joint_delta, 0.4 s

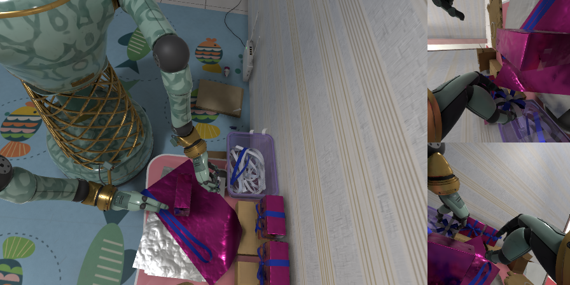R joints 75 16 29 82 -53 69 -4, 454 -25 416, 49 58 -65, 68 21 70, 21, tips 12 16 104, 13 62 105, 5 37 63. L joints 93 -11 0 86 11 48 -58, 493 150 378, 47 50 -73, -74 68 -1, 30, tips 13 -9 105, 13 -66 106, 5 -37 56. Torso joints 291. Camera 630 -101 1113, -28 39 -88, 66 74 12

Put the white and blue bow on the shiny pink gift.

R500500500500500500500501t500500500i500500500m500500500 L559571571610444598626485t500495500i500504500m500500500
